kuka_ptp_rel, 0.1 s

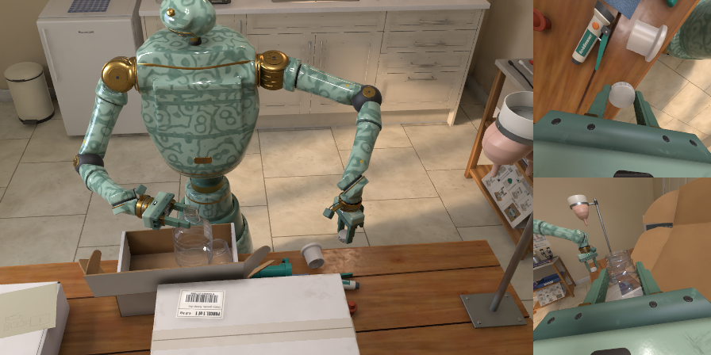R joints 23 28 -32 103 115 -39 -58, 486 -27 282, 39 92 0, 92 -39 0, 47. L joints 79 69 -102 92 104 -75 -27, 426 442 123, 0 0 -100, -95 -30 0, 41. Torso joints 386. Base. Camera 1565 87 1285, -78 7 -63, 8 100 1

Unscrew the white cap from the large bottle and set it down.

R: GRIP(30.2)
L: PTP_REL {A1 -2.39, A2 -0.11, A3 0.45, A4 -3.72, A5 0.28, A6 2.92, A7 -8.25}
L: GRIP(24.5)
